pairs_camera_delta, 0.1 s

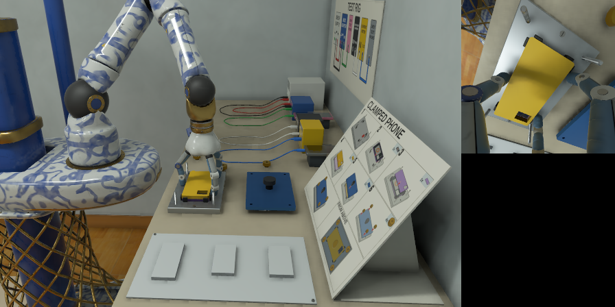R -70 77 1044, 2 92 39, 100 0 -7, 101, tips 0 -59 146, 51 29 147, -50 29 147. Base. Camera 505, -1 -92 -38

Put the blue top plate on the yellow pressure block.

position x=+1 y=-13 z=-5 grip=-13 thumb thumb_x=+0 thumb_y=+9 thumb_z=+0 index index_x=-7 index_y=-4 index_z=+0 middle middle_x=+8 middle_y=-4 middle_z=+0 | base forward=+0 left=+0 turn_left=+0.0
